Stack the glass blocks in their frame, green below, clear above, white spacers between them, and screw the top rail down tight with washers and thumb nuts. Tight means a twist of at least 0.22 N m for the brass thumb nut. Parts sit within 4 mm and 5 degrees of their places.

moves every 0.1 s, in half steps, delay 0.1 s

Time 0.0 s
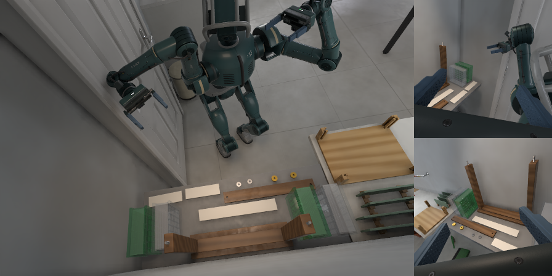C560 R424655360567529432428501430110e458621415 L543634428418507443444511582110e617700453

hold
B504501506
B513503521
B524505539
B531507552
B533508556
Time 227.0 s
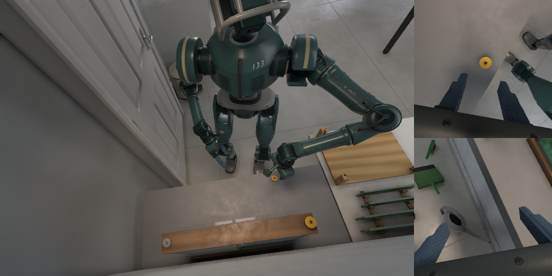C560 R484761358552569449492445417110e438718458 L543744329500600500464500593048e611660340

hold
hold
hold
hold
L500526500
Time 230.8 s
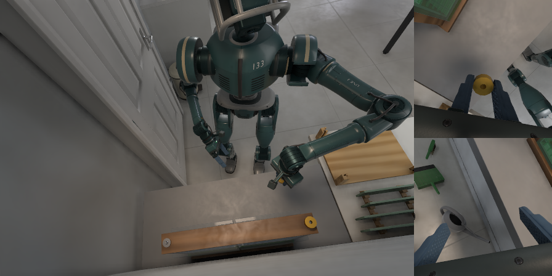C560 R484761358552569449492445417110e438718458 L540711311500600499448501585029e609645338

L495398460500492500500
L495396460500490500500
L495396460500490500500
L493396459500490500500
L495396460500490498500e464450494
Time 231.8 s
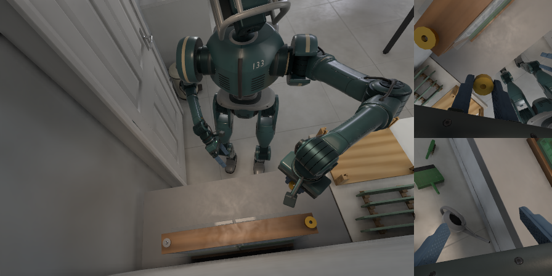C560 R484761358552569449492445417110e438717458 L537656290500600500434500575029e593623335

hold
hold
L500502500
hold
B502497497
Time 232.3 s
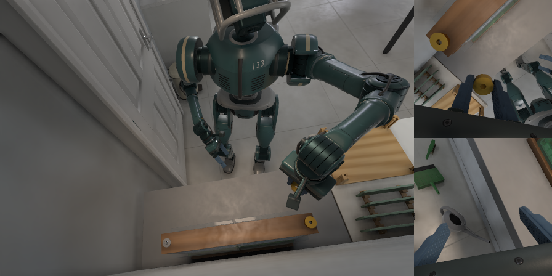C560 R484761358552569449492445417110e438717458 L537652288500600499433501574029e591619335

B504492492
B507485486
B510479480
B512474475
B514470471
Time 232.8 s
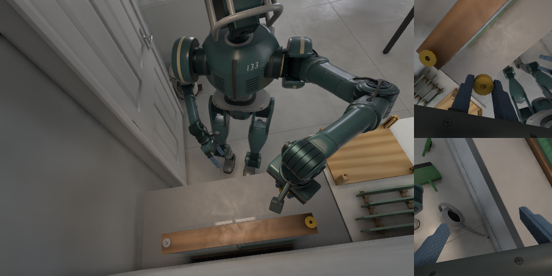C560 R475761358550569448489445417110e433717459 L526652286500600499436500577029e582620331

B515466468
B516464465
B517463464
B517463464
B517464465
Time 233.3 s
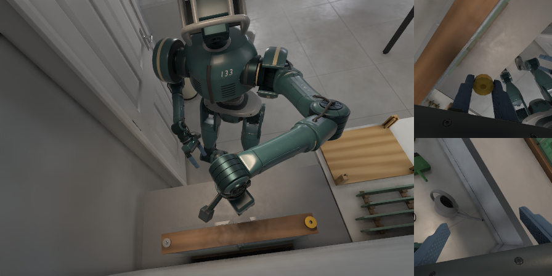C560 R448761359543569442479445419110e419717464 L490652282500600499446501584029e551620319

B515466467
B514470471
B512473474
B510478479
B508483484
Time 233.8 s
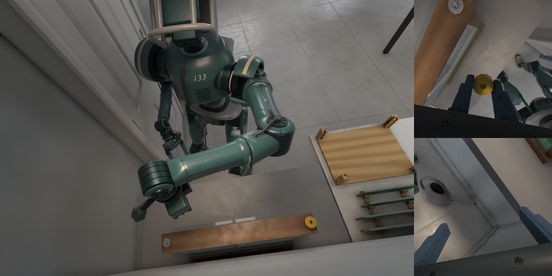C560 R422761362536569437469445422110e405717471 L455652281500600499456501590029e520620312

B505490490
hold
hold
hold
hold
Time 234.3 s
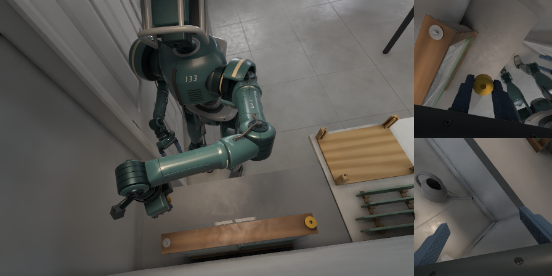C560 R415761364534569436467445423110e401717473 L445652282500600499459501591029e511620310

hold
hold
hold
L500510458
L499520420500498500500
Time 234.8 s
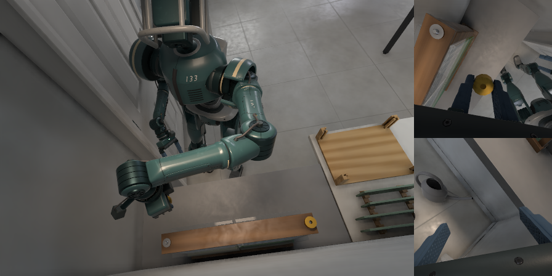C560 R415761364534569436467445423110e402717473 L445652282500600499459500591029e511620310

L501524418
L502518436
L505514447
L506514449
L504514455500500500500
